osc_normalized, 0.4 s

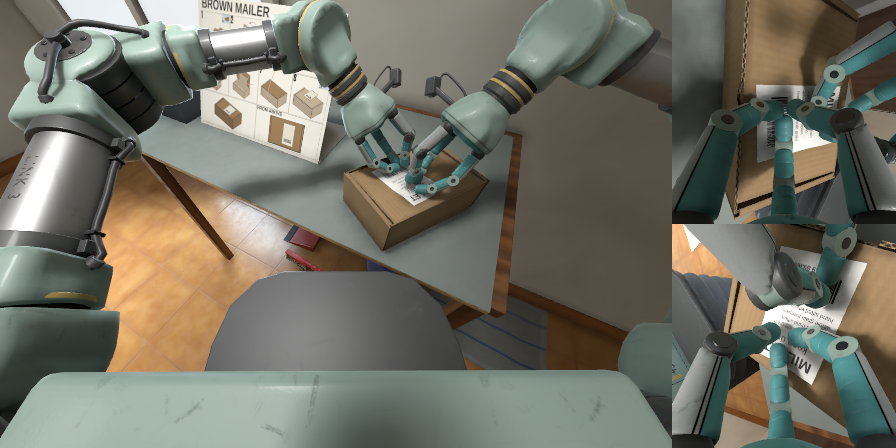R 398 -149 110, -16 56 -82, 21 -79 -58, 12, tips 0 -12 147, 6 9 146, -18 3 149. L 450 -123 105, -20 -62 -76, -24 -72 65, 4, tips 0 12 147, 8 -5 146, -8 -5 145. Base. Head 0 54. Camera 93 -2 387, 59 0 -81, 0 -100 0

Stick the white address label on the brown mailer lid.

[0.082, -0.135, 0.378, 0.000, 0.000, 0.000, 0.13, 0.000, -0.104, 0.001, 0.104, 0.019, -0.023, -0.082, 0.037, -0.020, -0.013, 0.155, 0.403, -0.101, 0.033, 0.000, 0.11, 0.000, 0.104, 0.001, 0.104, -0.042, -0.020, -0.128, -0.065, -0.017, 0.001, 0.002, 0.001, 0.000, 0.000]
